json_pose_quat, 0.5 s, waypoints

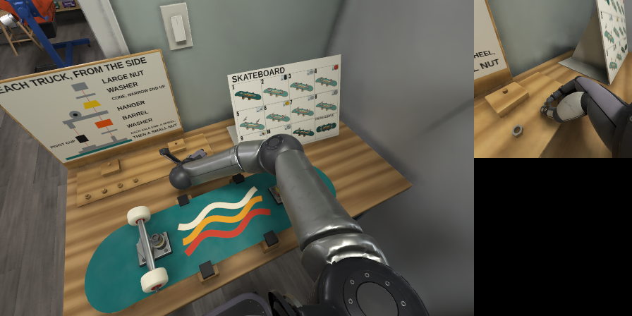R 634 -89 17, 68 19 -71, 27 -96 0, 2, tips 14 28 104, 13 49 105, 5 37 59, -9 34 53. Base. Head -25 52. Camera 119 -33 636, 56 -26 -79, -42 -91 0
{"arm": {"position": [0.634, -0.089, 0.017], "rotation": [0.054, -0.915, -0.123, -0.380], "gripper": 0.002, "thumb": [0.014, 0.028, 0.104], "index": [0.013, 0.049, 0.105], "middle": [0.005, 0.037, 0.059], "ring": [-0.009, 0.034, 0.053]}, "base": [0.000, 0.000, 0.000], "head": [-0.435, 0.906]}

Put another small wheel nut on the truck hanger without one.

{"arm": {"position": [0.634, -0.089, 0.044], "gripper": 0.000, "thumb": [0.013, 0.032, 0.103], "index": [0.013, 0.046, 0.104], "middle": [0.005, 0.037, 0.056], "ring": [-0.009, 0.034, 0.051]}}
